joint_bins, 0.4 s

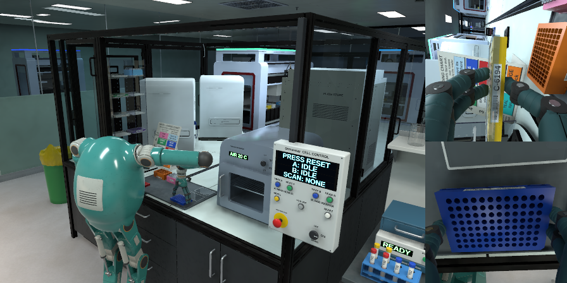R joints 35 90 -55 137 72 -70 170, 248 -323 32, -3 2 -100, -34 -94 -1, 121, tips 0 -69 146, 12 69 147, -12 68 147. L joints 14 11 -25 118 -11 -39 25, 520 61 151, 94 -32 -13, -14 0 -99, 12, tips 0 14 145, 12 -14 147, -12 -15 146. Torso joints 486. Base. Camera -1442 -1201 938, 90 35 -26, 37 -93 1

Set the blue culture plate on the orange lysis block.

162 122 141 125 177 93 93 213 128 130 128 128 125 129 128 126 127 132 79 126 151 48 71 135 0 128 128 128 128 128 128 128 128 128 127 128 128 128
